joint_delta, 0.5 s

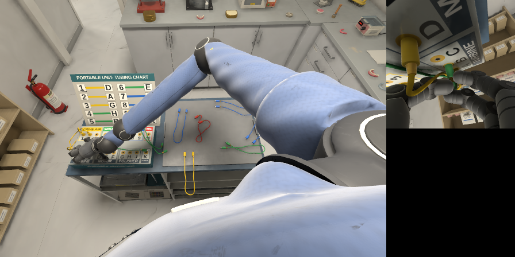R joints 69 12 -118 98 2 -41 18, 693 301 89, 51 63 -59, -60 75 29, 0, tips 0 -7 157, 15 13 162, -15 0 157. Torso joints 920. Base. Head -25 58. Camera 116 -33 900, 47 -22 -85, -43 -90 0

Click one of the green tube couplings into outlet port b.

R504500494503504493497519t500484501i500509498m500522503 B500500500 E501500
